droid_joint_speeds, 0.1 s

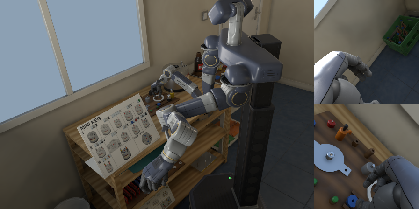R joints 22 10 14 109 -4 -81 1, 412 -435 97, 0 -1 -100, 77 -63 1, 12, tips 15 28 124, 15 66 126, 7 43 74, -10 40 66, -22 39 60. L joints 3 73 69 97 -38 -99 -65, 445 502 257, 0 0 -100, -95 -33 0, 45, tips 15 -17 124, 24 -76 126, 7 -77 125, -10 -40 66, -21 -39 60. Torso joints 602. Base. Camera 406 1125 979, 1 -85 -52, -100 4 -8

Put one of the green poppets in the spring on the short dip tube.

[-0.32, -0.17, -0.26, -0.20, -0.11, 0.37, 0.30, 0.88, 0.000, 0.000, 0.000, 0.000, 0.000, 0.000, 0.000, 0.000, 0.000, 0.000, 0.000, 0.000, 0.000, 0.000, 0.000, 0.00, 0.00, 0.00, 0.00, 0.00, 0.00, 0.00, 0.54, 0.000, 0.000, 0.000, 0.000, 0.000, 0.000, 0.000, 0.000, 0.000, 0.000, 0.000, 0.000, 0.000, 0.000, 0.000, 0.000, 0.000, 0.000, 0.00]
